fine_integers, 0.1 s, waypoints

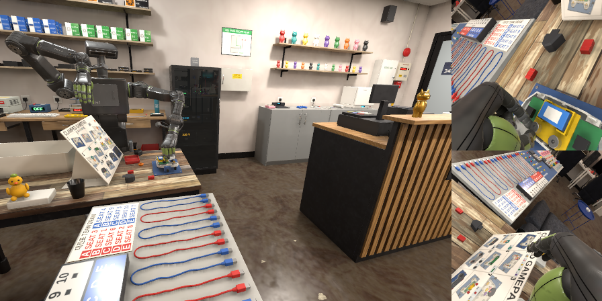R 425 -43 1107, 0 0 -100, 100 0 0, 96, tips 15 -12 123, 21 106 124, 4 106 125, -13 107 122, -28 104 102. L 601 313 804, -1 1 -100, -84 55 1, 0, tips 13 -40 122, 16 -57 123, 6 -44 70, -10 -40 63, -22 -40 57. Base. Camera 1747 137 1244, -86 40 -32, 41 91 4
42457,-4306,110693,22206,22204,-38,9600,1495,-1202,12307,2111,10564,12424,395,10632,12533,-1254,10667,12163,-2815,10435,10223,60140,31325,80422,14909,-27631,-238,0,1341,-4026,12156,1623,-5652,12346,632,-4383,7035,-995,-4045,6275,-2164,-3966,5675,0,0,0

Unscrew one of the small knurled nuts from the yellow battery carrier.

42412,-4419,110652,22213,22204,-15,9600,1492,-1200,12307,2112,10562,12425,393,10631,12533,-1256,10666,12164,-2816,10434,10224,59845,30788,80366,14681,-27704,-253,0,1869,-6222,11166,2061,-3273,11178,625,-4346,6956,-992,-4066,6175,-2061,-3960,5584,-16,59,2
